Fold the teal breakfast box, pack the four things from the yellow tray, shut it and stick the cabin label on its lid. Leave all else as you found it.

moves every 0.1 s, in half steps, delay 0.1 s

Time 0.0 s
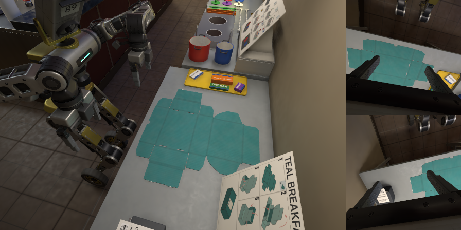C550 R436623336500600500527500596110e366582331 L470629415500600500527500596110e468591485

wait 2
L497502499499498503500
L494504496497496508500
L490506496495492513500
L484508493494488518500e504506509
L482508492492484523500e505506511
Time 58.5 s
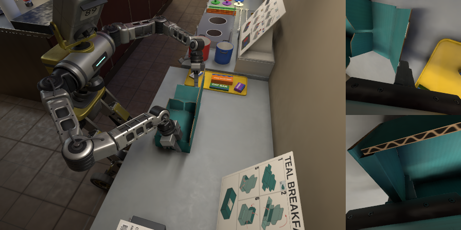C550 R509688363536593491525500597009e433629323 L532678456502588452521547586000e482628535

L487484443489494494500
L490472448490494491500
L489464453492494490500
L495476472
L500494489497500499500
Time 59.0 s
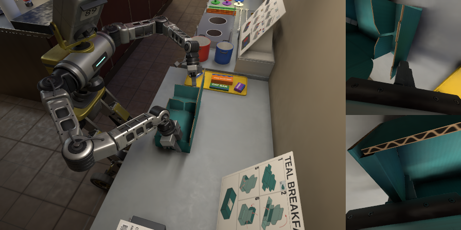C550 R509688363536593491525500597009e433629323 L529672443510582444520554582000e484626534

hold
hold
hold
L503504497501500502540
L503504497501500502540
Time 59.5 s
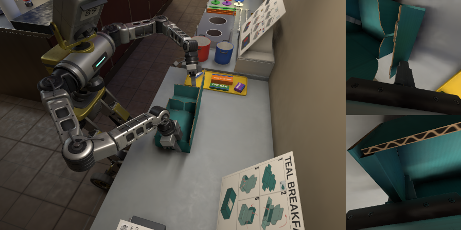C550 R509688363536593491525500597009e433629322 L529671442511581443521554581001e484626534

L503504497500500500539
hold
L502502495
L496496474492496497500
L490492450484492493500
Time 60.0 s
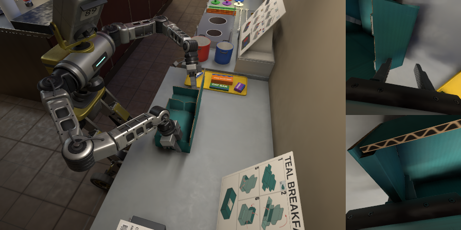C550 R509688363536593491525500597009e433629323 L529671441512581442520555581054e484626534

L487494441484490492500
L488500438486492493500
L488506444493494494500
L490512450504496494500e522494463
L492514454515500494500e527484450
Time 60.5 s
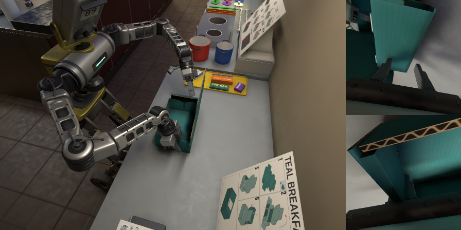C550 R509688363536593491525500597009e433629323 L525669428522572435519563576054e486628530

L493514455522500495500
L494514464526500496500
L497512471532500493500
L499512481534502493500
L500516489536500492500
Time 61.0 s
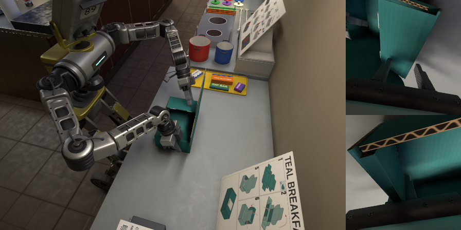C550 R509688363536593491525500597009e433629323 L522672417528584453522542588055e494622512

L502522495536500492500
L503526497536500492500e510476435
L504532498536500492500
L504536500534500493500
L503542501526500496500
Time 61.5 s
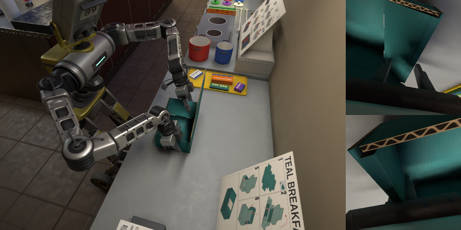C550 R509688363536593491525500597009e433629323 L522677416534592479524514596054e496618499

L503546501516500498500
L503534501
hold
L504504498
hold
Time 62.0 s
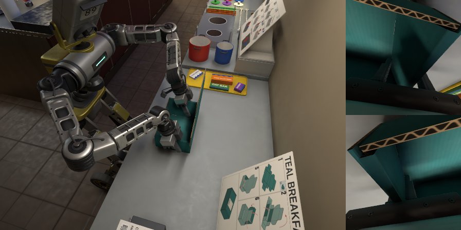C550 R509688363536593491525500597009e433629323 L522684417537593491524500597055e497619492

L504504500502500499460
L505504507502500499460
L507504512500500500460
L507504512499500503471
L508508514
L506508510
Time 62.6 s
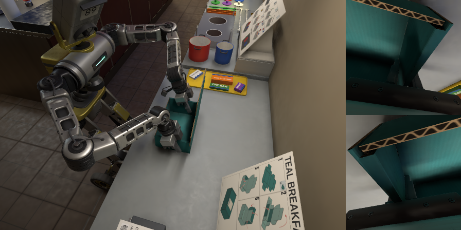C550 R509688363536593491525500597009e433629323 L523684419536593489524502597018e497620495

hold
L503508501502500499500
hold
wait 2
L503520501500500500508
L503530501
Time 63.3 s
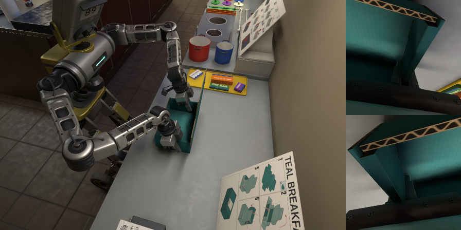C550 R509688363536593491525500597009e434629323 L523684420536593491524500597008e496619495

L503538501
L503542503501500502508
Re497512499 L503542503e500512496
L503536503
L505534502
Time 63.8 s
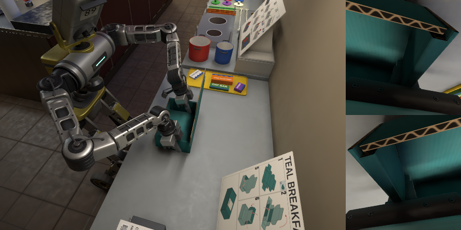C550 R509688363536593491525500597009e434629323 L523688420536593490524501597009e497621495

hold
L505532502
hold
R506506498501500502500 L506506498501500502500
hold
